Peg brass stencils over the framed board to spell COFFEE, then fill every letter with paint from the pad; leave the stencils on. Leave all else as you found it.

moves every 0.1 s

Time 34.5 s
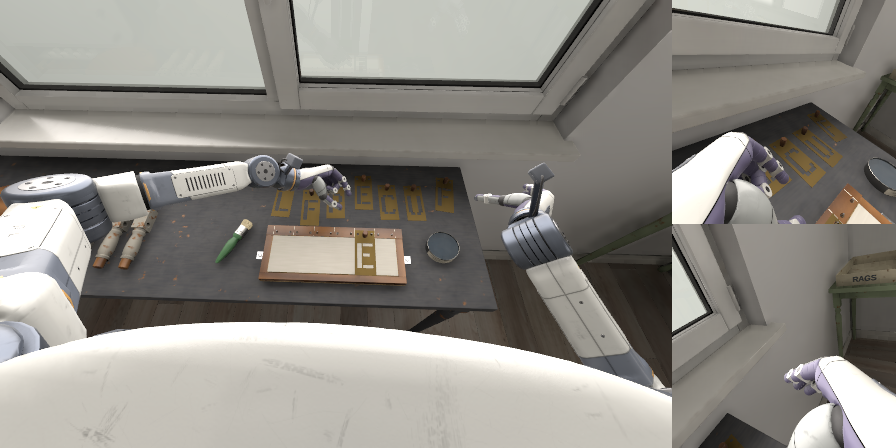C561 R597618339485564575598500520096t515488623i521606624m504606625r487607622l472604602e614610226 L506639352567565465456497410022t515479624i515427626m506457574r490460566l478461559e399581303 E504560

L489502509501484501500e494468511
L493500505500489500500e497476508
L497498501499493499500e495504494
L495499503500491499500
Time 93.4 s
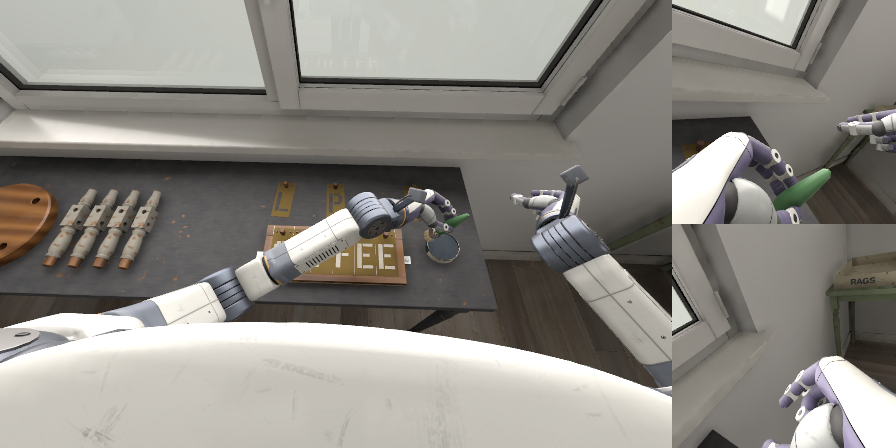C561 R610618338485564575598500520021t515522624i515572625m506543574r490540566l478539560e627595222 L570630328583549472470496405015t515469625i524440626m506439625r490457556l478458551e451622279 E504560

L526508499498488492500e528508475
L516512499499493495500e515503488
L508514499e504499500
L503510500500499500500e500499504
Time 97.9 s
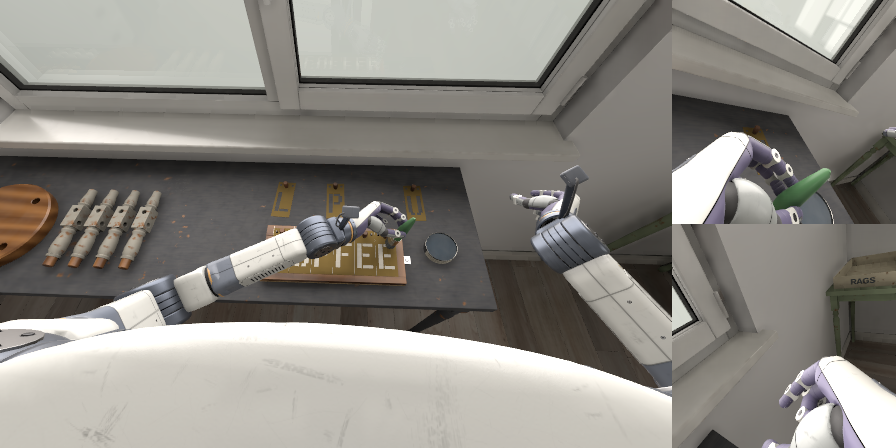C561 R610618338485564575598500520021t515522624i515572625m506543574r490540566l478539560e627595222 L542638328589540480481493402015t515469625i524440626m506439625r490457556l478458551e420619276 E504560

L500506500
hold
L499500500
L498496500
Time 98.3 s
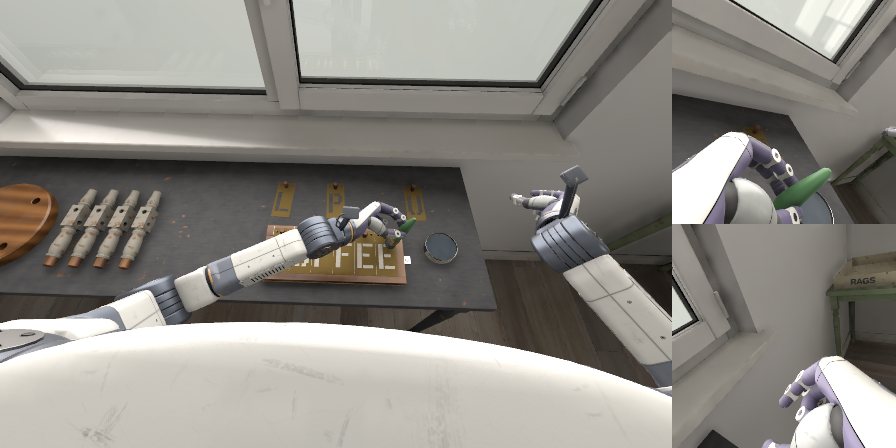C561 R610618338485564575598500520021t515522624i515572625m506543574r490540566l478539560e627595223 L542638328589540480481493402015t515469625i524440626m506439625r490457556l478458551e420619276 E504560

L491496499
L485498498
L488503498
L495507499
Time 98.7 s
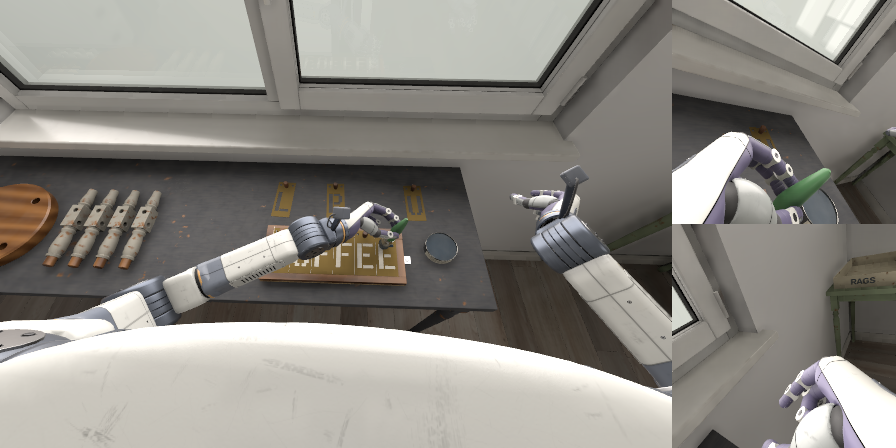C561 R610618338485564575598500520021t515522624i515572625m506543574r490540566l478539560e627595223 L537638328589540480481493402015t515469625i524440626m506439625r490457556l478458551e416618275 E504560

L500506500
L501504500
L500500500
L498496500
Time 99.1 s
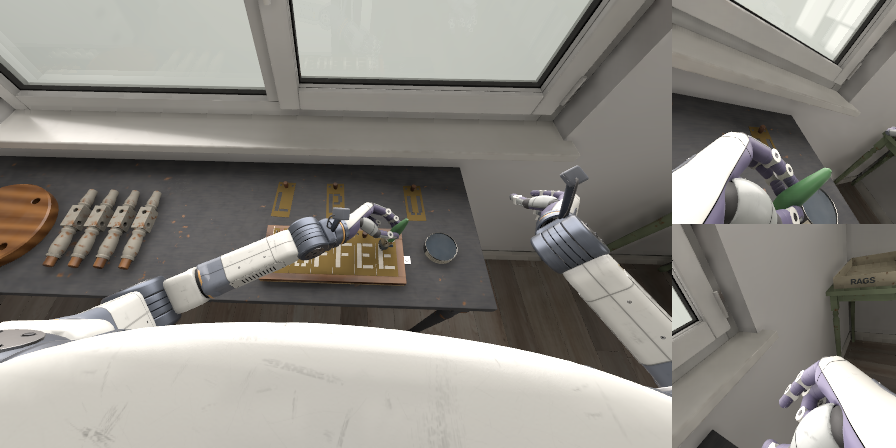C561 R610618338485564575598500520021t515522624i515572625m506543574r490540566l478539560e627595223 L537638327589540480481493402015t516469625i524440626m506439625r490457556l478458551e416618275 E504560

L493496498
L488498496
L490504496
L496507499
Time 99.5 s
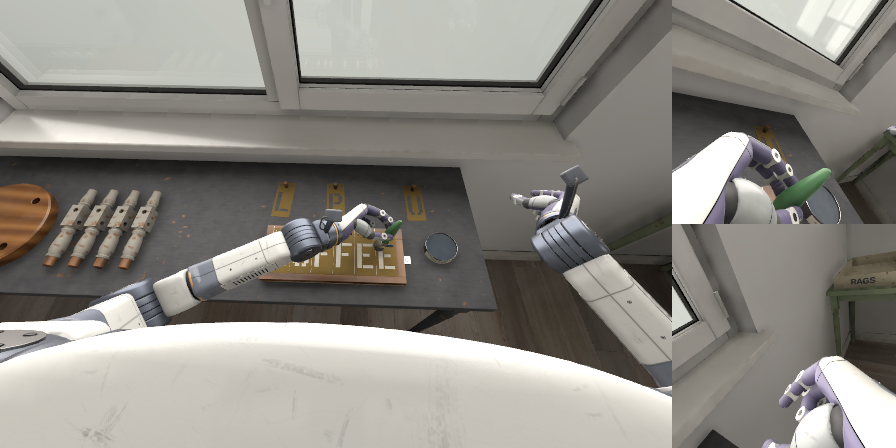C561 R610618338485564575598500520021t515522624i515572625m506543574r490540566l478539560e627595223 L534638326589540480481493402015t515469625i524440626m506439625r490457556l478458551e413617274 E504560

hold
hold
L500499500
L499495498
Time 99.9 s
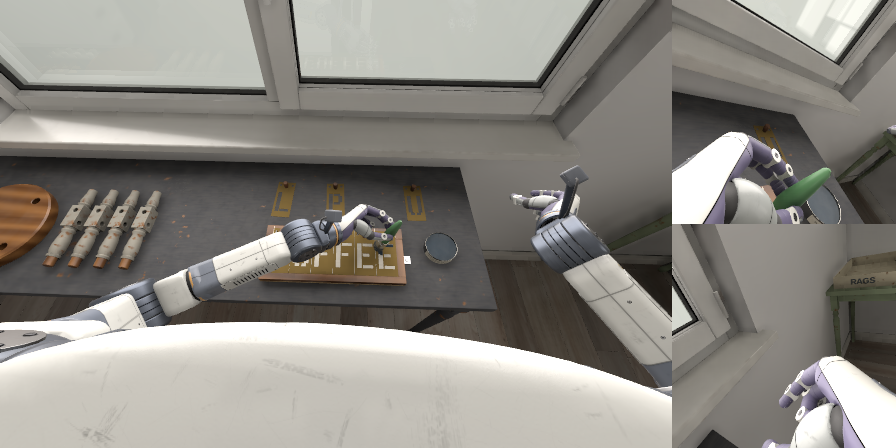C561 R610618338485564575598500520021t515522624i515572625m506543574r490540566l478539560e627595223 L534638326589540480481493402015t515469625i524440626m506439625r490457556l478458551e413617274 E504560

L500495489e498502493
L501498480e499505485
L501503483e500505486
L501507493e501503494
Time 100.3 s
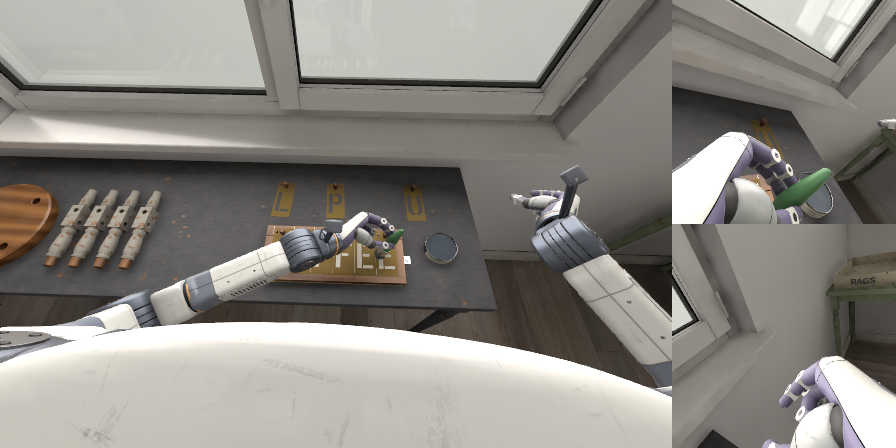C561 R610618339485564575598500520021t515522624i515572625m506543574r490540566l478539560e627595223 L534638321589540480481493402015t515469625i524440626m506439625r490457556l478458551e412619270 E504560

L500507500
L500503501
L499499500499500501500
L501495499
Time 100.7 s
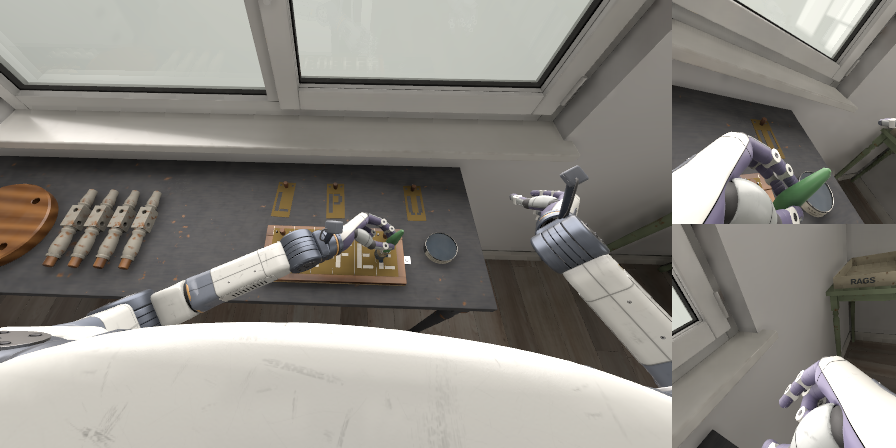C561 R610618338485564575598500520021t515522624i515572625m506543574r490540566l478539560e627595223 L534638320589541480481492402015t515469625i524440626m506439625r490457556l478458551e412619269 E504560

L510495501
L518498502
L515503501
L506507500
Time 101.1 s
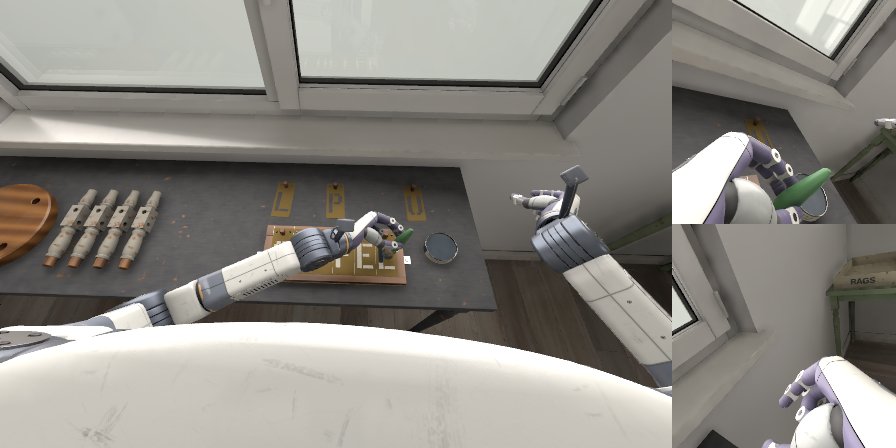C561 R610618338485564575598500520021t515522624i515572625m506543574r490540566l478539560e627595222 L539638321589540479481492402015t515469625i524440626m506439625r490457556l478458551e417621270 E504560

L500506500
hold
L499500500
L500496497
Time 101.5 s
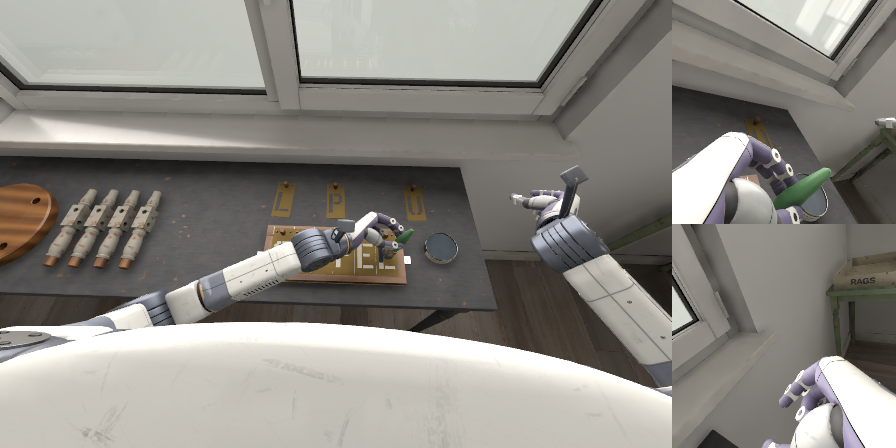C561 R610618338485564575598500520021t515522624i515572625m506543574r490540566l478539560e627595223 L539638321589540480481492402015t515469625i524440626m506439625r490457556l478458551e418621270 E504560

L504496484
L507498471
L506503476
L503507490
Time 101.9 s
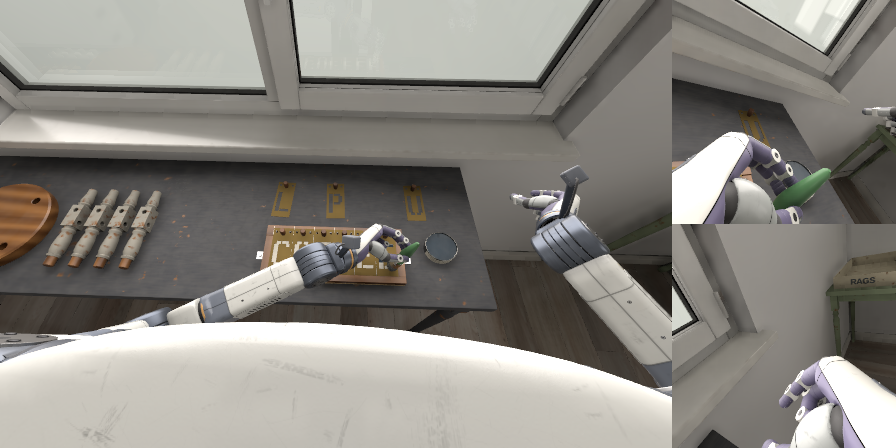C560 R610618339485564575598500520021t515522624i515572625m506543574r490540566l478539560e627595223 L541638312589541480481492402015t515469625i524440626m506439625r490457556l478458551e419624263 E504560

L500506500
hold
L499499500t500479492m499508497
L498495499
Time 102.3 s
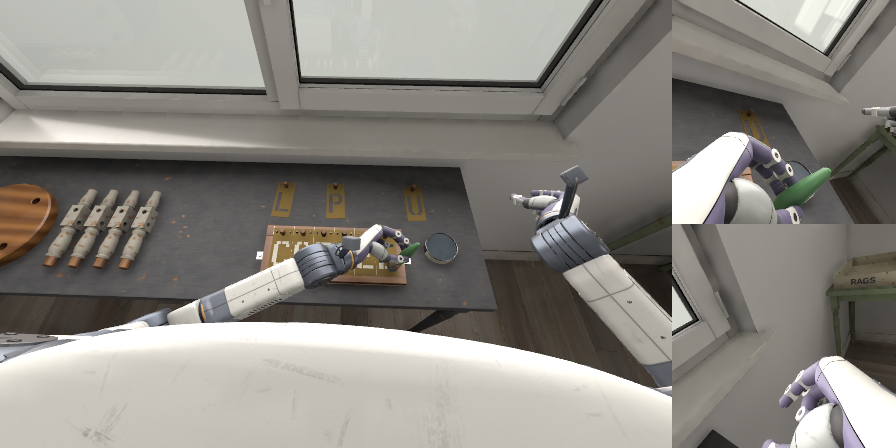C561 R610618338485564575598500520021t515522624i515572625m506543574r490540566l478539560e627595223 L541638312589541480481492402015t515469625i524440626m506438625r490457556l478458551e420624262 E504560

L492496501
L486499503
L488504503
L495507501
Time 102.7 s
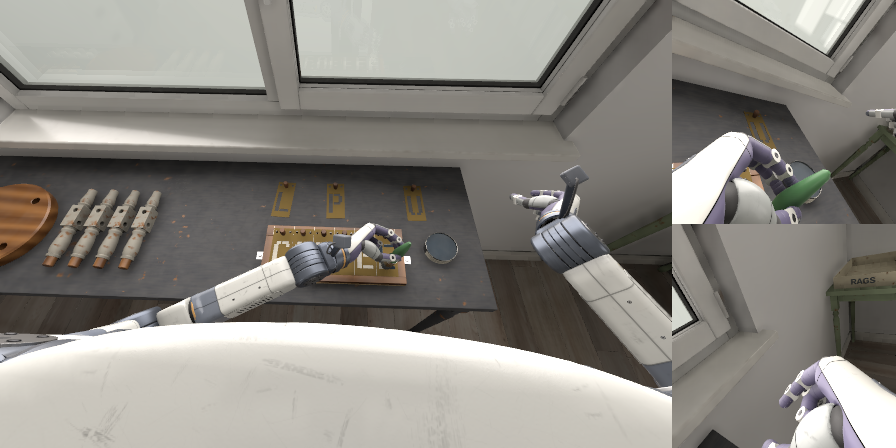C561 R610618338485564575598500520021t515522624i515572625m506543574r490540566l478539560e627595222 L537638313589540480481492402015t514468624i524440626m506438625r490457556l478458551e416623262 E504560

hold
hold
L500500500
L498497500
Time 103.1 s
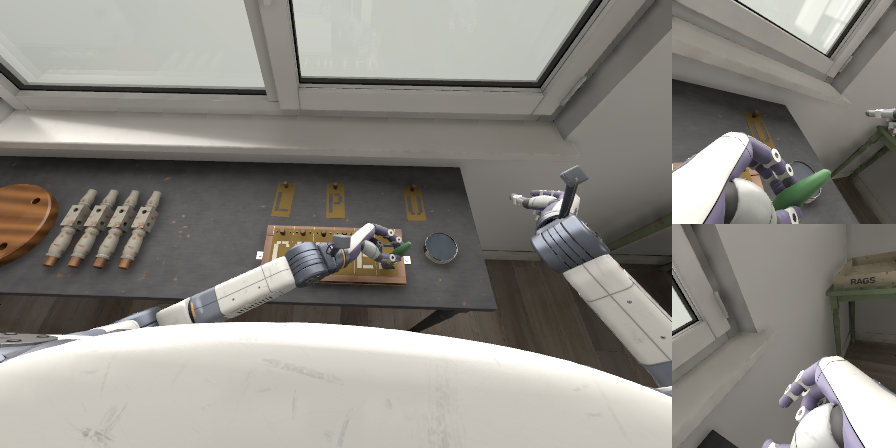C561 R610618338485564575598500520021t515522624i515572625m506543574r490540566l478539560e627595223 L537638313589541480481492402015t514468624i524440626m506438625r490457556l478458551e415622262 E504560

L493496503e492495506
L488498505
L490504505t503480493m500509496
L496508502
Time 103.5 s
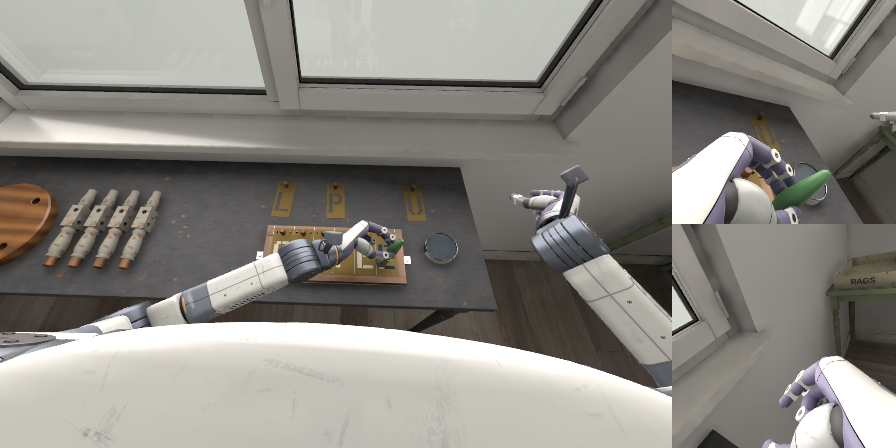C561 R610618338485564575598500520021t515522624i515572625m506543574r490540566l478539560e627595222 L534638314589541480481492402015t514468624i524440626m506438625r490457556l478458551e412620264 E504560

hold
hold
L500499499
L498495499
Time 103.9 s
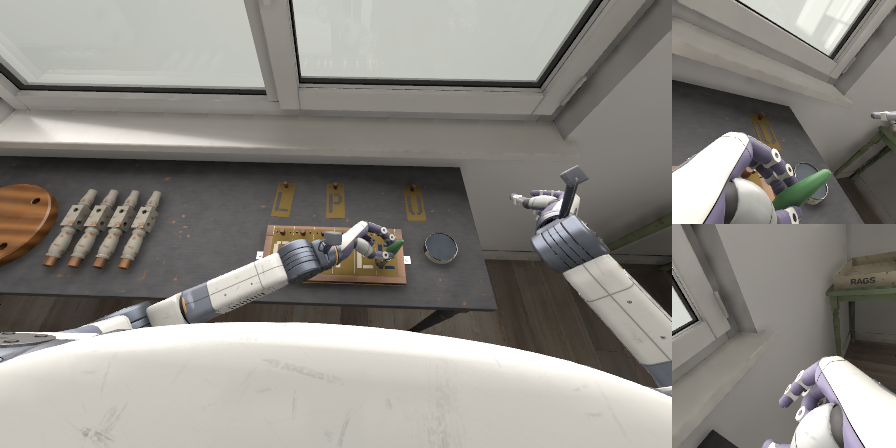C561 R610618338485564575598500520021t515522624i515572625m506543574r490540566l478539560e627595223 L533638314589541480481492402015t515469624i524440626m506438625r490457556l478458551e411620264 E504560

L488494496
L479496494
L483498495
hold
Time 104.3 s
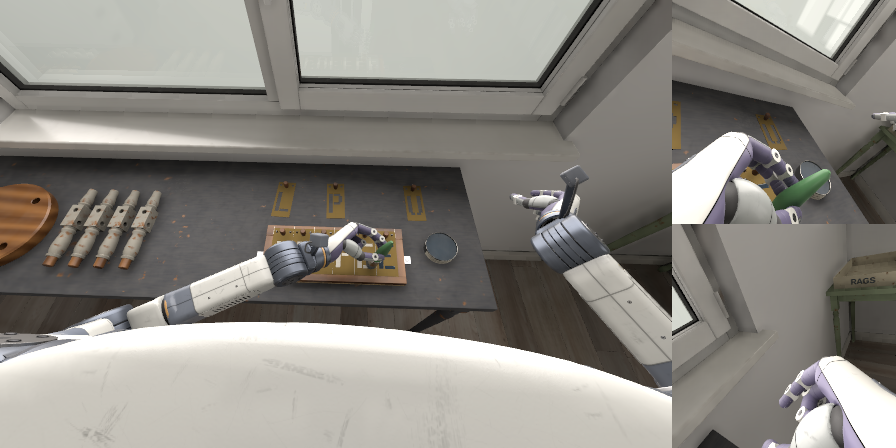C561 R610618338485564575598500520021t515522624i515572625m506543574r490540566l478539560e627595223 L527636313589541480481492402015t515468624i524440626m506438625r490457556l478458551e406618262 E504560

hold
L501500500
hold
L500501499499500501500
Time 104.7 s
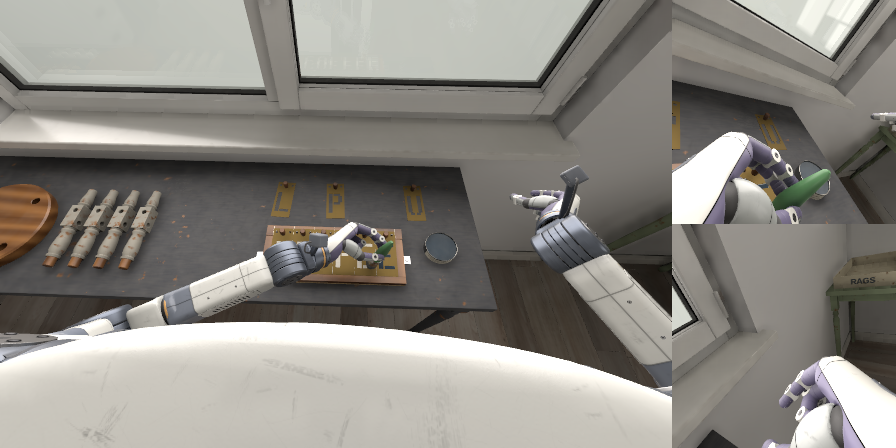C561 R610618338485564575598500520021t515522624i515572625m506543574r490540566l478539560e627595222 L527636312589541480481492402015t515468624i524440626m506438625r490457556l478458551e405618262 E504560

L500503500498500503500
L501506500
L500508500
L500506500
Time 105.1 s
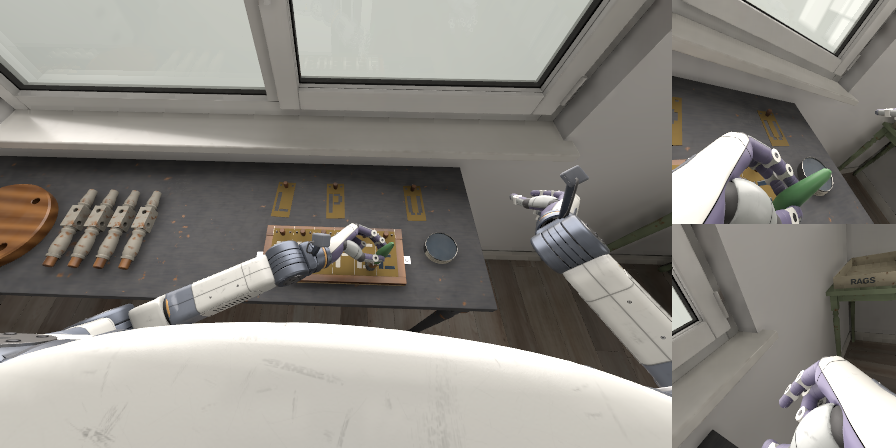C561 R610618338485564575598500520021t515522624i515572625m506543574r490540566l478539560e627595223 L527638313588542479481490402015t515469624i524440626m506438625r490457556l478458551e406618262 E504560

L499504500
L499500500
L498496500
L491496501
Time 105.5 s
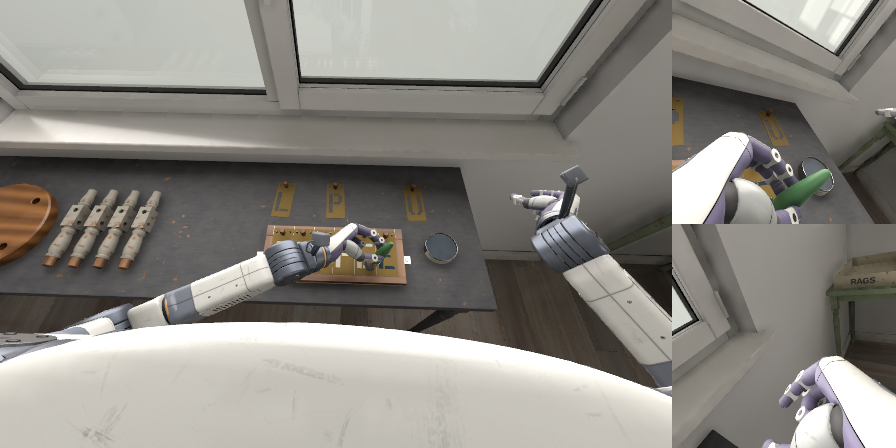C561 R610618338485564575598500520021t515522624i515572625m506543574r490540566l478539560e627595222 L527637312588543479481490402015t515469624i524440626m506438625r490457556l478458551e406618262 E504560

L486498502
L488504502
L496507501t504480493m499510496
L500506500
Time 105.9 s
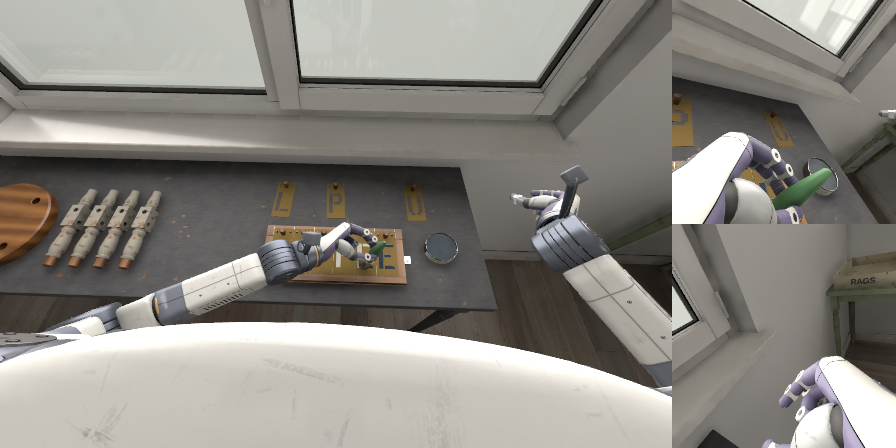C561 R610618338485564575598500520021t515522624i515572625m506543574r490540566l478539560e627595223 L523638313588542479481490402015t516469624i524440626m506438625r490457556l478458551e402615263 E504560

L500504500
L499500500
L498496501
L492496503
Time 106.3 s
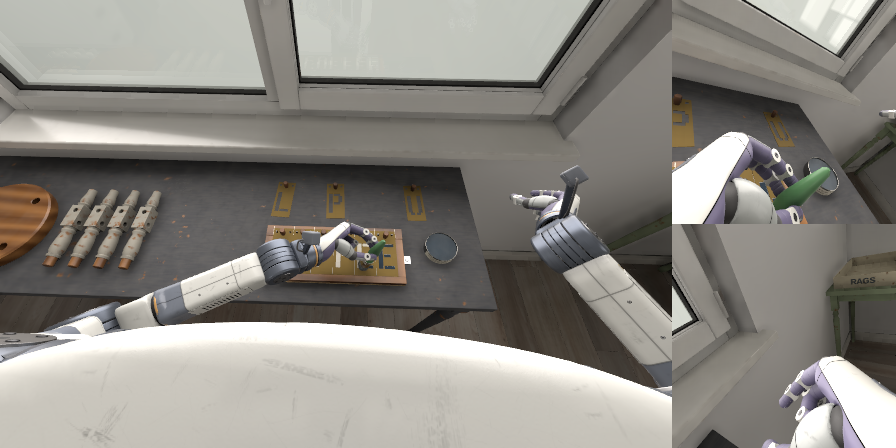C561 R610618338485564575598500520021t515522624i515572625m506543574r490540566l478539560e627595222 L523637313588543479481490402015t516469624i524440626m505439625r490457556l478458551e402615263 E504560

L488498506t502479493m500508497
L490503504
L496508501
L500506500
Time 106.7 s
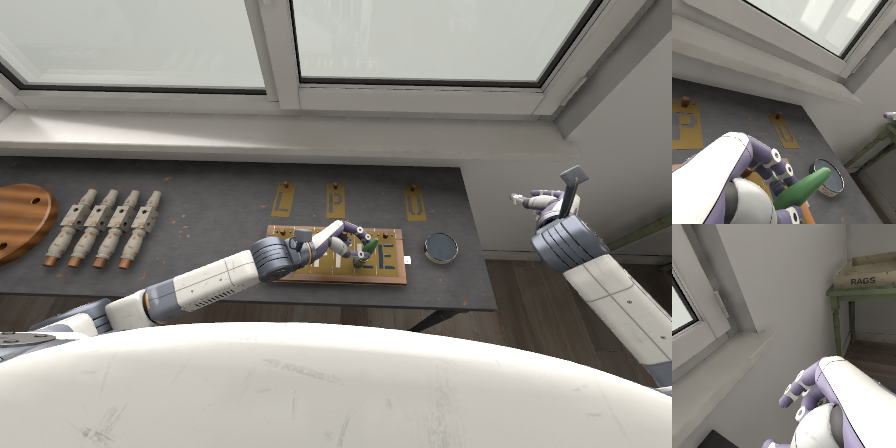C561 R610618338485564575598500520021t515522624i515572625m506543574r490540566l478539560e627595223 L520638315588542479481490402015t516469624i524440626m506439625r490457556l478458551e399613263 E504560

hold
L500499500
L500495502
L500495512e500496512
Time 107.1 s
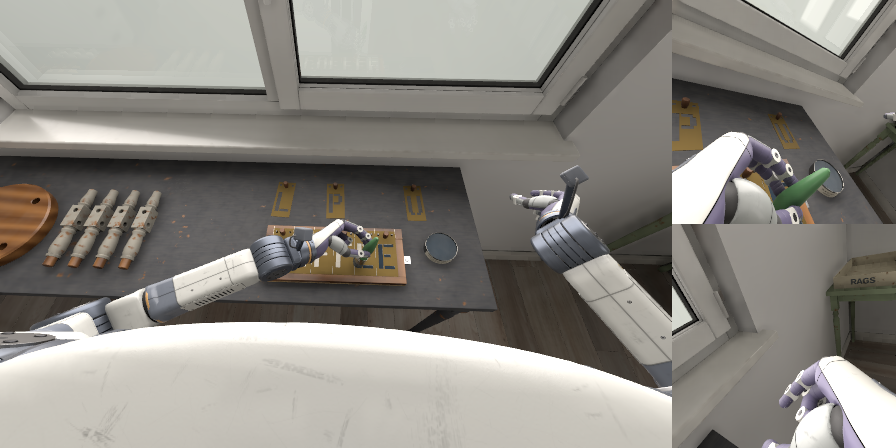C561 R610618338485564575598500520021t515522624i515572625m506543574r490540566l478539560e627595222 L520637315588543479481490402015t515469624i524440626m505438625r490457556l478458551e399613264 E504560

L501498520e502494520
L501504516e503496515
L501508506e502500505
Le502501500
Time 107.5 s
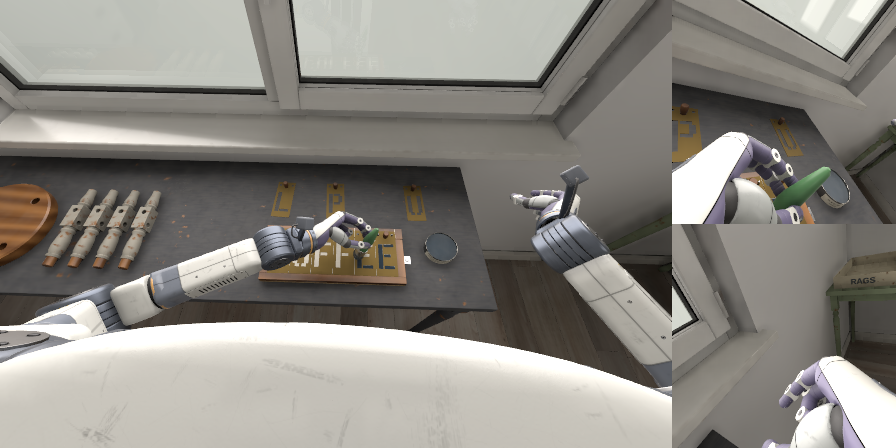C561 R610618338485564575598500520021t515522624i515572625m506543574r490540566l478539560e627595222 L520638321588542479481490402015t516469624i524439626m506439625r490457556l478458551e399611269 E504560

Lt501480493
L499499500
L501495500
L510495501
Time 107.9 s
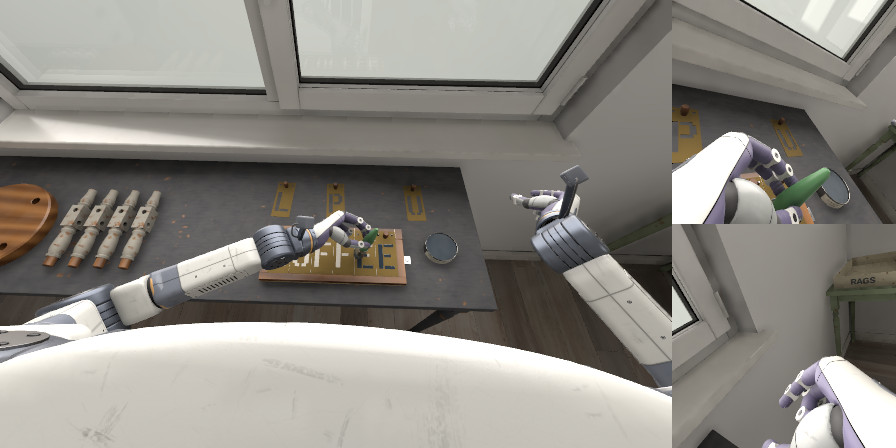C561 R610618338485564575598500520021t515522624i515572625m506543574r490540566l478539560e627595222 L520637321588543479481490402015t515469624i524440626m505438625r490457556l478458551e399611269 E504560

L519498501
L515504501
L506508500
hold
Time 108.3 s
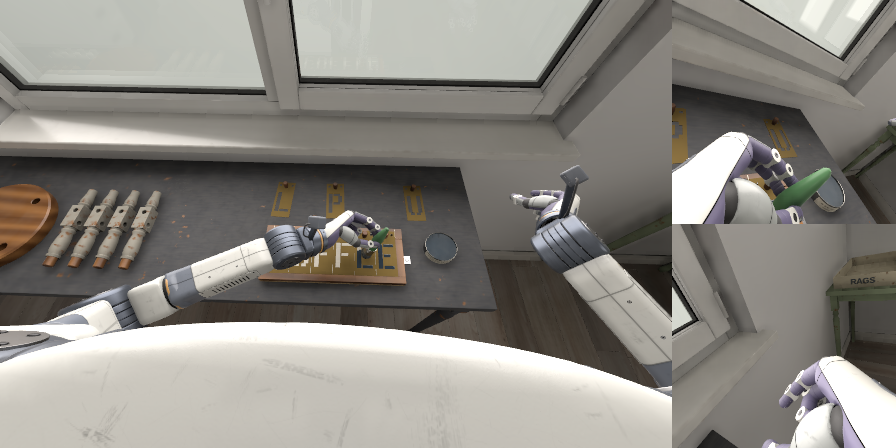C561 R610618338485564575598500520021t515522624i515572625m506543574r490540566l478539560e627595223 L525638321588542479481490402015t516469624i524440626m506439625r490457556l478458551e404614270 E504560

hold
L498500500
L500496503
L504496515
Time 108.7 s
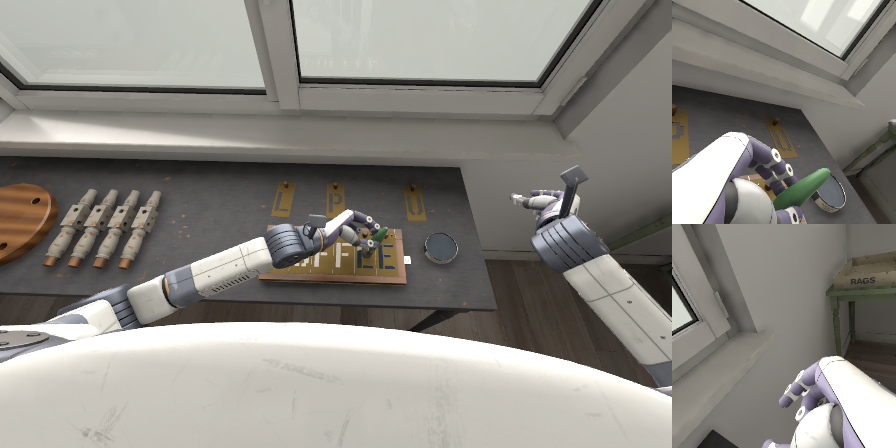C561 R610618338485564575598500520021t515522624i515572625m506543574r490540566l478539560e627595223 L526637322588543479481490402015t515469624i524440626m505438625r490457556l478458551e404614270 E504560

L508498525
L506504520
L503508508
hold
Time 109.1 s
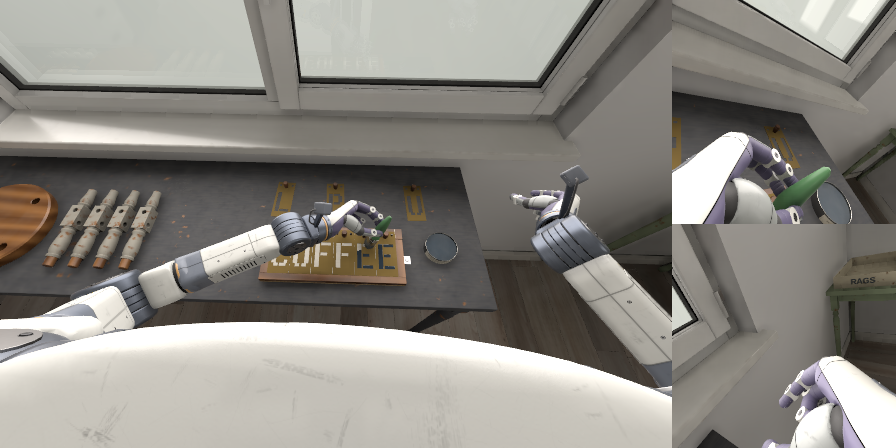C561 R610618338485564575598500520021t515522624i515572625m506543574r490540566l478539560e627595222 L528638329588542479481490402015t516469624i524439626m506439625r490457556l478458551e407613276 E504560

hold
L499500499t499480493m500509496e498499500
L498496500e497498501
L491496499e491495499
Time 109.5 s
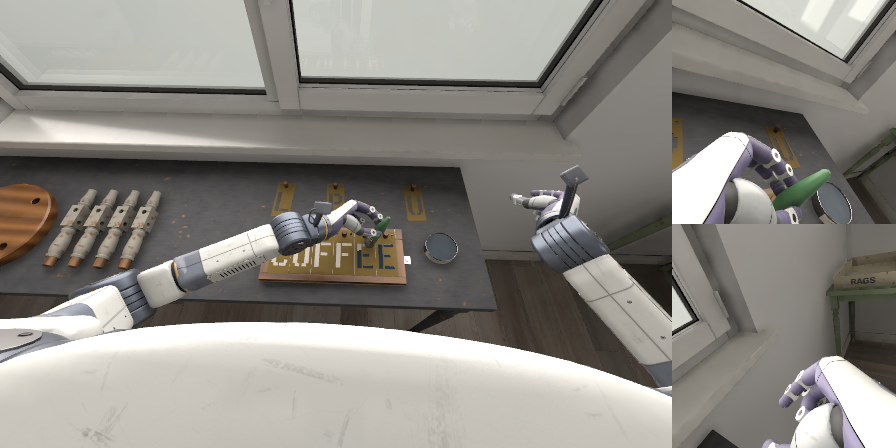C561 R610618338485564575598500520021t515522624i515572625m506543574r490540566l478539560e627595222 L527637328588543479481490402015t514469624i524440626m506438625r490457556l478458551e407613276 E504560

L485498498e486493497
L488504497e489495497
L495508498e497499498
Lt503480494e500501499
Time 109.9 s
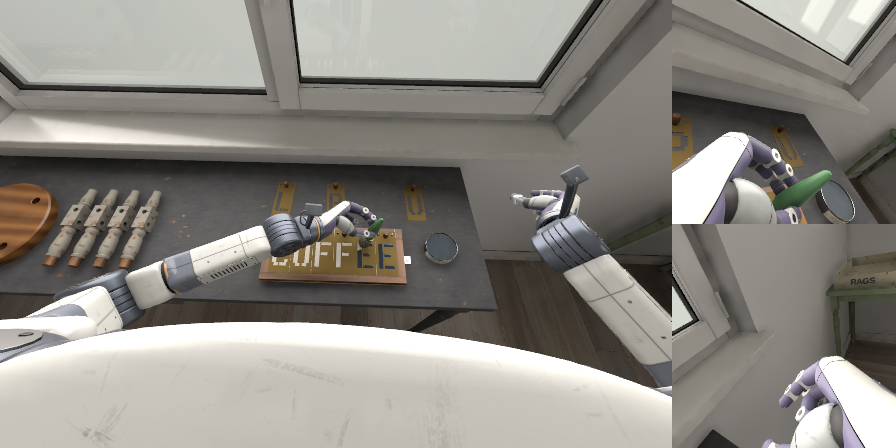C561 R610618338485564575598500520021t515522624i515572625m506543574r490540566l478539560e627595223 L524638328588542479481490402015t515469624i524440626m506438625r490457556l478458551e403611276 E504560

L500505500
L499501500
L498497499
L492497498
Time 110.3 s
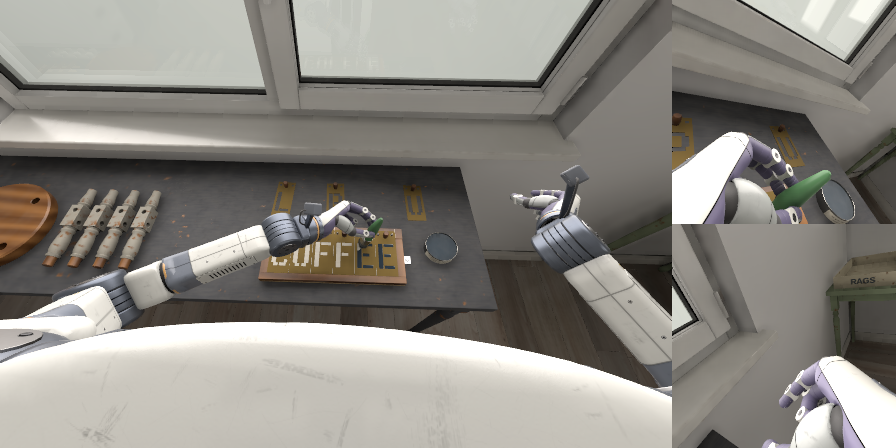C561 R610618338485564575598500520021t515522624i515572625m506543574r490540566l478539560e627595222 L523637328588543479481490402015t514469625i524440626m506438625r490457556l478458551e403611276 E504560

L487498496
L490503497
L496507499
L500506500
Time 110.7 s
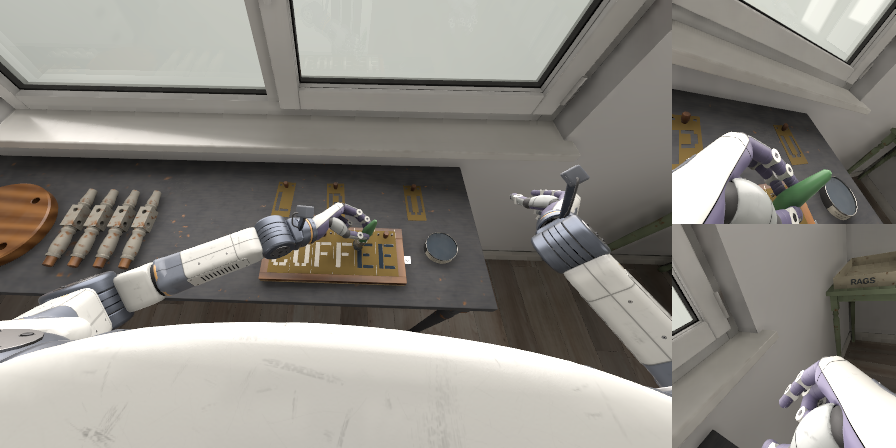C561 R610618338485564575598500520021t515522624i515572625m506543574r490540566l478539560e627595223 L520638327588542479481490402015t515469625i524440626m506438625r490457556l478458551e400609274 E504560

hold
L500500500
L497496501
L488495505
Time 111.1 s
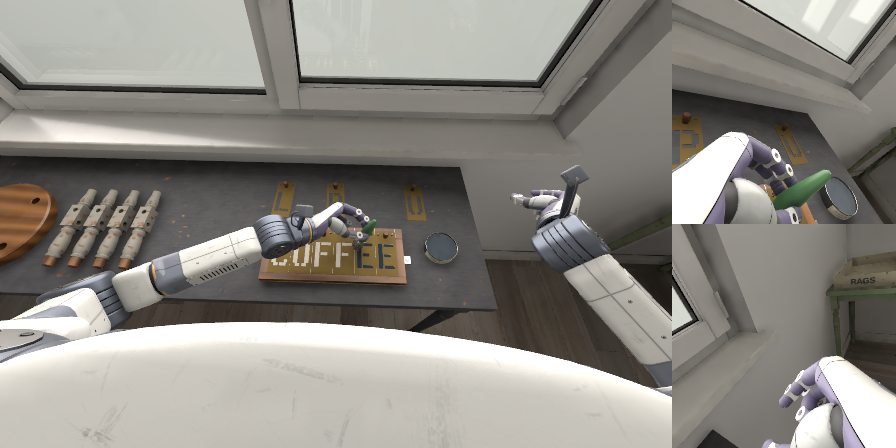C561 R610618338485564575598500520021t515522624i515572625m506543574r490540566l478539560e627595222 L519637327588542479481490402015t515469625i524440626m506438625r490457556l478458551e399609274 E504560

L480495508
L484497506
hold
hold
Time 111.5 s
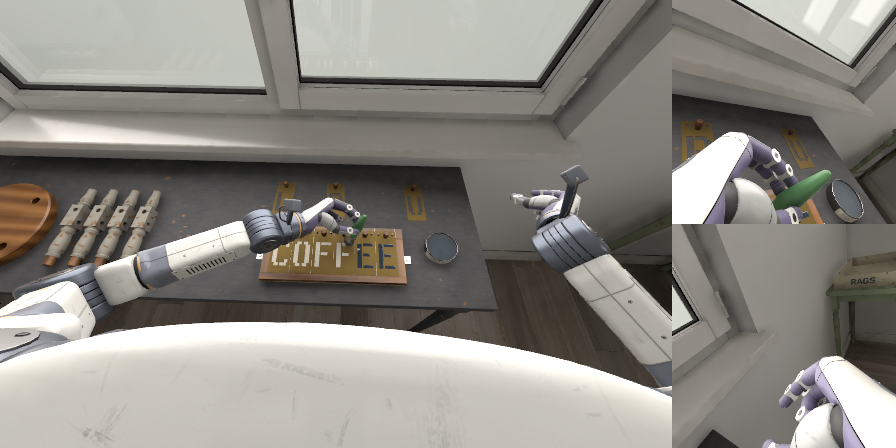C561 R610618338485564575598500520021t515522624i515572625m506543574r490540566l478539560e627595223 L514636329588543479481490402015t515469625i524440626m506438625r490457556l478458551e395604276 E504560

hold
hold
L509502493500499501500
L518504487
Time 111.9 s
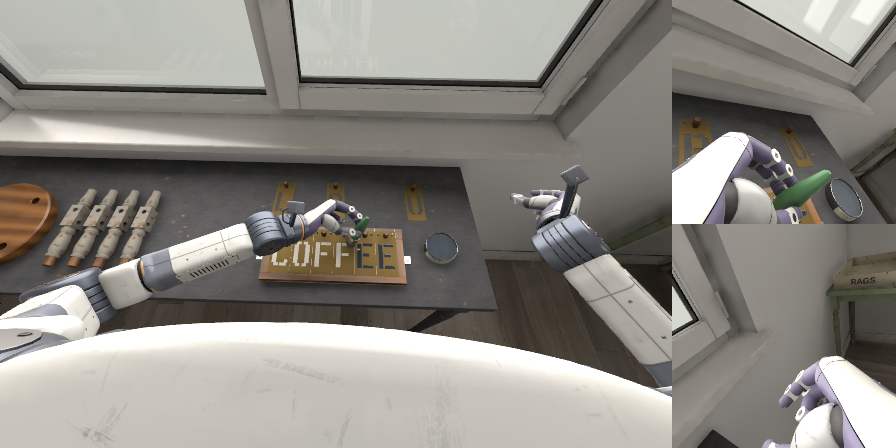C561 R610618338485564575598500520021t515522624i515572625m506543574r490540566l478539560e628595222 L516637327588543479482490402015t515469625i524440626m506438625r490457556l478458551e396606275 E504560

L515506489
L506507496
L501506500
L499504500
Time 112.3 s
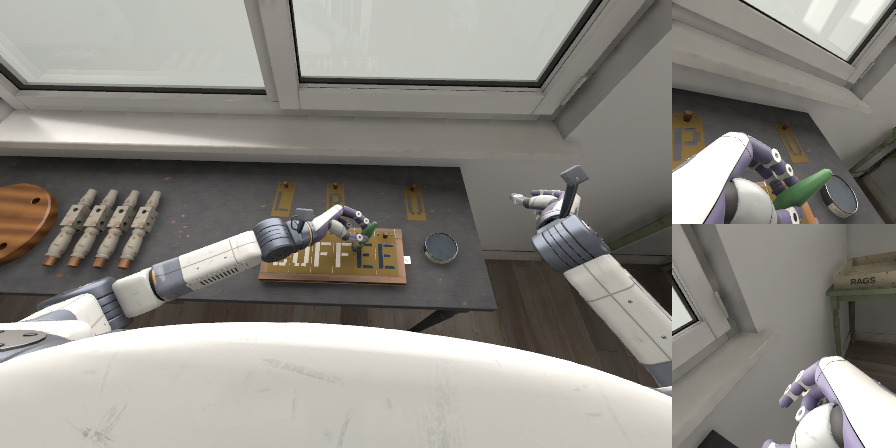C561 R610618338485564575598500520021t515522624i515572625m506543574r490540566l478539560e627595223 L519638326588543480482490402015t515469625i524440626m506439625r490457556l478458551e400610272 E504560

L499500499e498497502
L497496500
L489496507
L481498513
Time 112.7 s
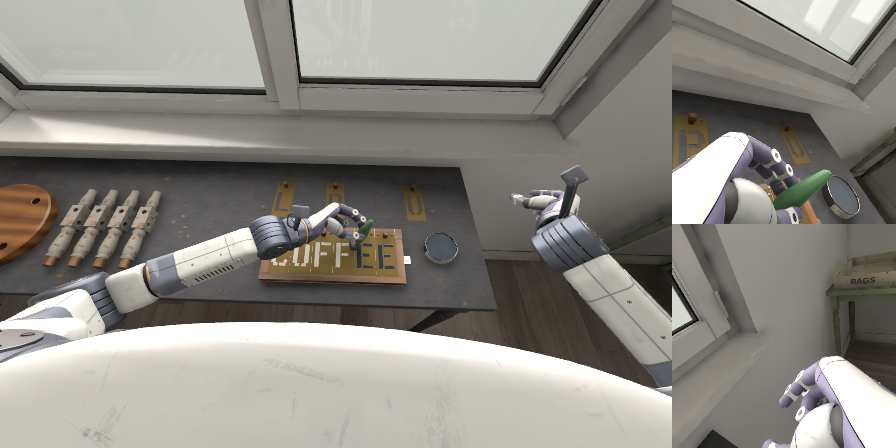C561 R610618338485564575598500520021t515522624i515572625m506543574r490540566l478539560e627595223 L516637327588544480482490402015t515469625i524440626m506438625r490457556l478458551e397608273 E504560

L484504510
L493507504
L500506500
L500504500
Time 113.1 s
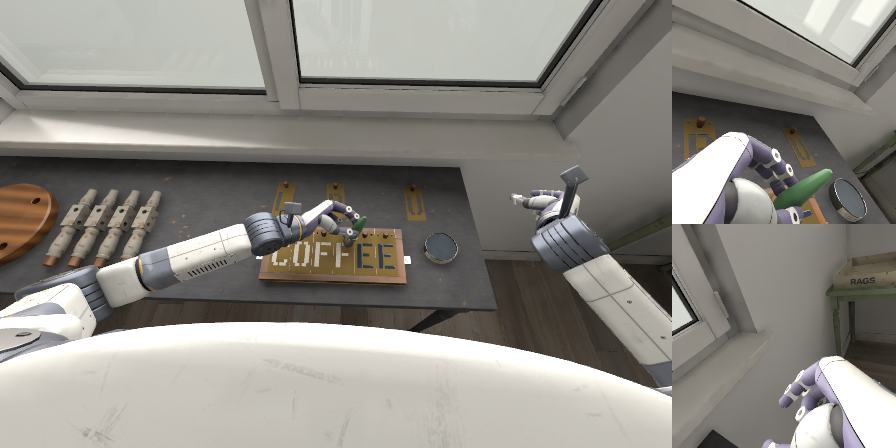C561 R610618338485564575598500520021t515522624i515572625m506543574r490540566l478539560e627595223 L513638329588543480482490402015t516469625i524440626m506439625r490457556l478458551e395605276 E504560

L499500500
L497497500
L491497500
L486498499
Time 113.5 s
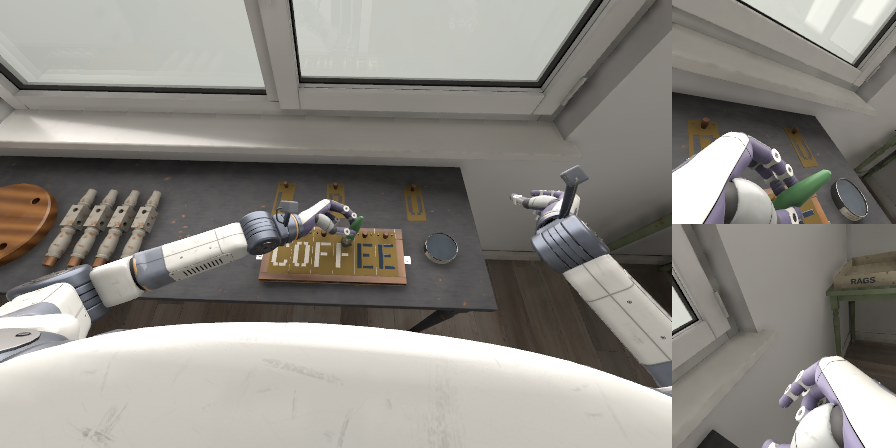C561 R610618338485564575598500520021t515522624i515572625m506543574r490540566l478539560e627595222 L511637329588543480482490402015t515469625i524440626m506439625r490457556l478458551e393604275 E504560

L489503499
L496507500
L500506500
hold
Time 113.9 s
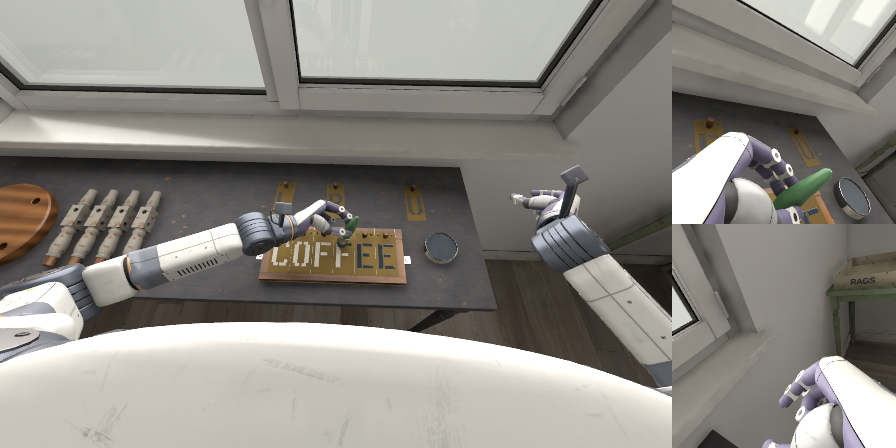C561 R610618338485564575598500520021t515522624i515572625m506543574r490540566l478539560e627595223 L509638329588543480482490402015t516469625i524440626m506439625r490457556l478458551e391602275 E504560

L500500499
L500497497
L502497485
L504498475
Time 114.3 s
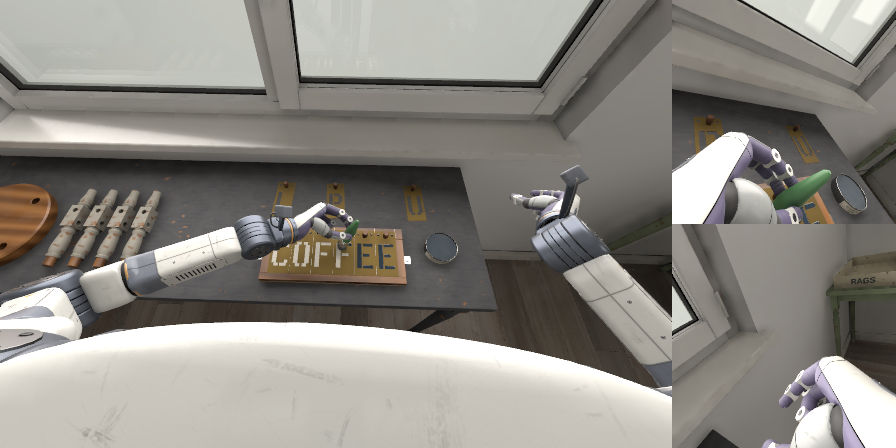C561 R610618338485564575598500520021t515522624i515572625m506543574r490540566l478539560e627595222 L509637325588543479482490402015t515469625i524440626m506439625r490457556l478458551e391603272 E504560

L504503479
L502507492
hold
hold
